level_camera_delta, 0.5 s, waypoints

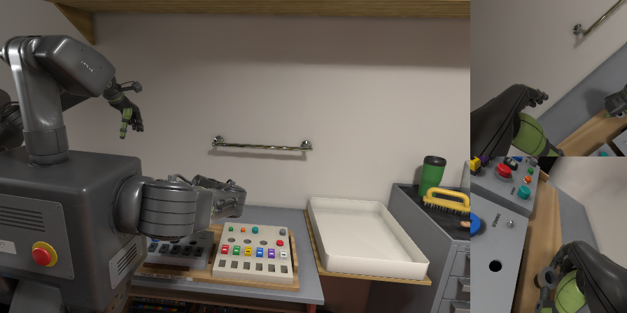R -214 644 1044, 1 100 0, -90 1 44, 18, tips 18 23 107, 17 68 108, 6 44 67, -9 40 60, -21 40 54. L -367 254 1027, 0 100 0, -22 0 -98, 96, tips 15 12 123, 21 -106 124, 4 -106 125, -13 -107 122, -28 -104 102. Base. Camera 681, 1 31 95, 100 -3 0

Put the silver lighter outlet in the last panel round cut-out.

R499493500500500500485t500506498i501492497m500500496r499501497l500501497 L500500500500500500500 B500500500
